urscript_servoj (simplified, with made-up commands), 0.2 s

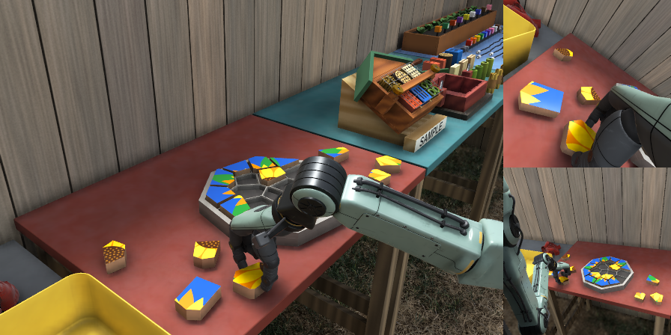R joints -25 -5 115 -23 -80 37, 508 131 31, 0 0 -100, 97 -24 0, 29, tips 19 22 149, 19 88 150, 8 52 84, -13 49 75. Torso joints 727. Base. Camera 96 667 606, 54 -70 -47, -79 -61 0
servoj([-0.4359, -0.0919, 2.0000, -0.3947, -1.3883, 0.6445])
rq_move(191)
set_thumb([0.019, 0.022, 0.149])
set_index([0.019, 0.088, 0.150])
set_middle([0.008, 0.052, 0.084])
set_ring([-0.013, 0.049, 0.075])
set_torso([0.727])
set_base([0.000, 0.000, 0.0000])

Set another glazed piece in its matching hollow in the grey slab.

servoj([-0.4357, -0.0915, 2.0006, -0.3944, -1.3894, 0.6440])
rq_move(223)
set_thumb([0.020, 0.041, 0.145])
set_index([0.022, 0.070, 0.146])
set_middle([0.008, 0.052, 0.080])
set_ring([-0.013, 0.049, 0.072])
set_base([0.000, 0.000, -0.0003])
